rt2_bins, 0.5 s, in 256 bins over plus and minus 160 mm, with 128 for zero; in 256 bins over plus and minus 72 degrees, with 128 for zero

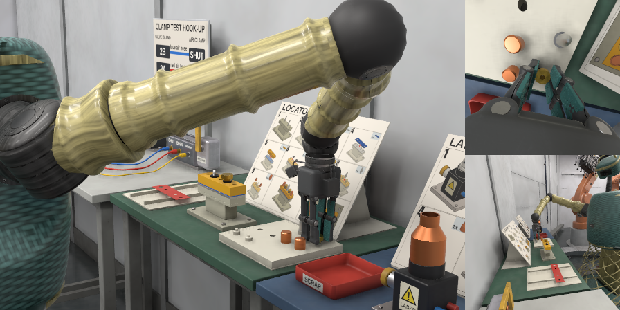R 662 -283 44, 0 1 -100, 98 -18 0, 25. Camera -411 -1201 520, 65 73 -21, 74 -67 0

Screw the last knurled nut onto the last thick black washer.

0 128 155 180 127 128 134 223
